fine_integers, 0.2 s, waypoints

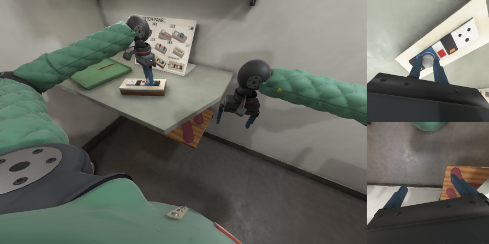R 531 -13 806, -2 -1 -100, -21 98 0, 110. L 599 441 873, 0 0 -100, 43 90 0, 28. Base. Camera 132 36 1194, 61 28 -74, 41 -91 0
53056,-1267,80650,3323,-31062,74,11000,59925,44148,87257,6972,30617,8,2845,0,0,0

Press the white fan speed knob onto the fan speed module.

53009,-1287,80683,3323,-31061,80,11000,59847,44088,85700,6981,30627,5,1919,-2,1,-1
